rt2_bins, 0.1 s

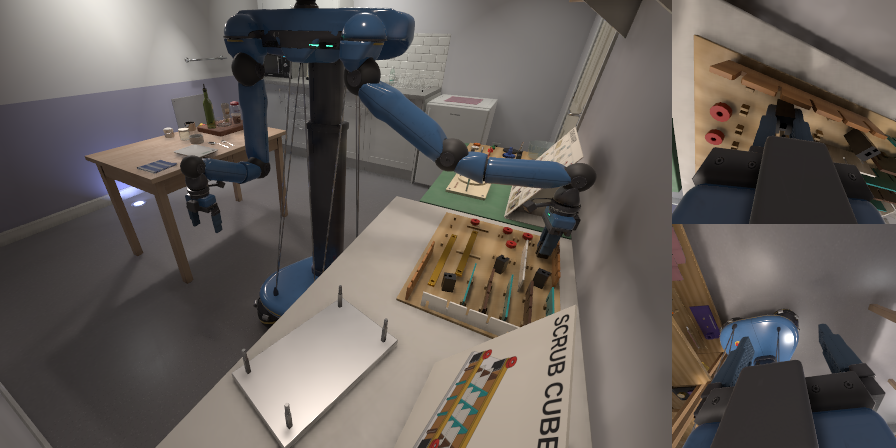R 396 -237 800, 0 0 -100, 0 -100 0, 94. L 139 839 864, 0 -1 -100, 99 10 0, 23. Base. Camera 1072 574 1400, -78 -34 -53, -41 91 1

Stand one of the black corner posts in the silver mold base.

0 128 128 128 128 128 128 0 131 127 135 128 128 128 255 128 128 128
